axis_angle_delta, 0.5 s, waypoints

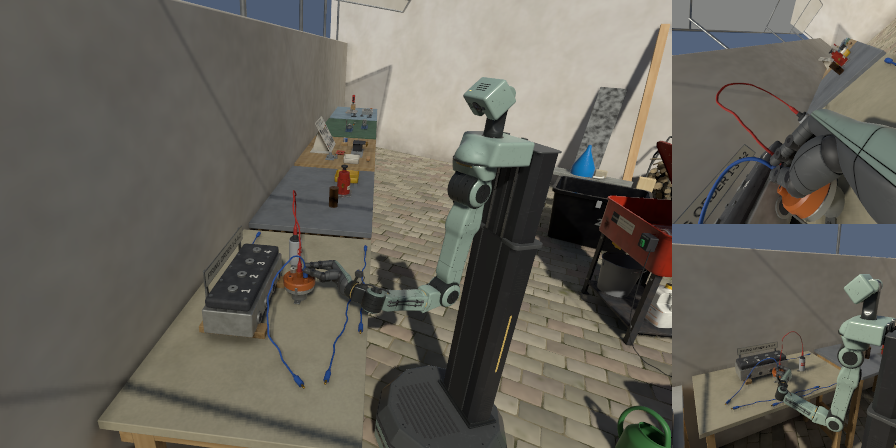R 620 -86 140, 96 -29 4, -29 -95 8, 4, tips 24 41 148, 33 61 151, 10 67 153, -14 51 68. Base. Camera 887 1123 870, -26 -88 -40, -96 27 4

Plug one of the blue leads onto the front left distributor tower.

position: 0.0 -0.1 -1.9; rotation: 0.26 0.95 0.14 2.1; gripper: 0.0; thumb: 0.3 4.9 -2.7; index: -1.1 -2.7 -1.3; middle: -0.6 -3.3 -2.0; ring: 0.0 0.0 0.0
base: 0.1 0.0 0.0
